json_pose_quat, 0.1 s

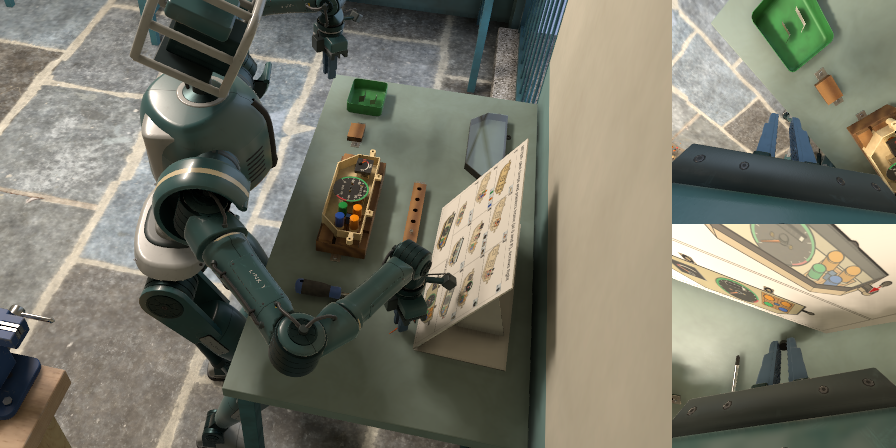R 439 -254 21, 0 0 -100, 34 -94 0, 11. L 270 448 151, 0 -1 -100, 45 -89 1, 17. Base. Camera 283 -1110 1256, 1 68 -74, 100 2 3
{"right": {"position": [0.439, -0.254, 0.021], "rotation": [0.001, -0.985, -0.173, 0.001], "gripper": 0.011}, "left": {"position": [0.270, 0.448, 0.151], "rotation": [0.003, 0.972, 0.234, -0.001], "gripper": 0.017}, "base": [0.000, 0.000, 0.000]}

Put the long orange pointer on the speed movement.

{"right": {"position": [0.436, -0.242, 0.054], "rotation": [0.001, -0.992, -0.125, 0.001], "gripper": 0.000}, "left": {"position": [0.269, 0.448, 0.151]}}
